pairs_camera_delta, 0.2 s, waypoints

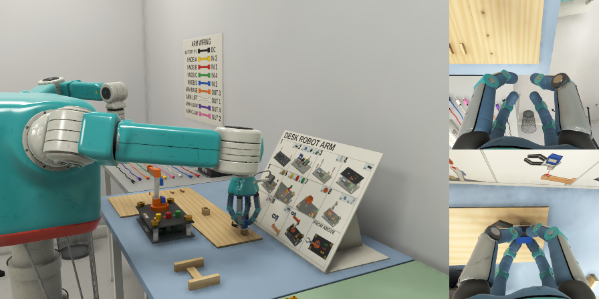R 54 195 1160, 3 99 14, -33 14 -93, 14, tips 0 -13 122, 13 0 122, 0 14 122, -14 0 123. L -368 15 1468, 1 97 24, -34 23 -91, 29, tips 0 21 123, 21 0 123, 0 -22 123, -21 0 123. Base. Camera 450, -1 -98 -19

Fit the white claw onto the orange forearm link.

R: position x=+1 y=-4 z=+0 grip=-14 thumb thumb_x=+0 thumb_y=+21 thumb_z=-14 index index_x=-30 index_y=+0 index_z=-24 middle middle_x=+0 middle_y=-31 middle_z=-24 ring ring_x=+32 ring_y=+0 ring_z=-24 | L: position x=+0 y=+0 z=+0 grip=+1 thumb thumb_x=+0 thumb_y=+0 thumb_z=+0 index index_x=+0 index_y=+0 index_z=+0 middle middle_x=+0 middle_y=+0 middle_z=+0 ring ring_x=+0 ring_y=+0 ring_z=+0 | base forward=+0 left=+0 turn_left=+0.0
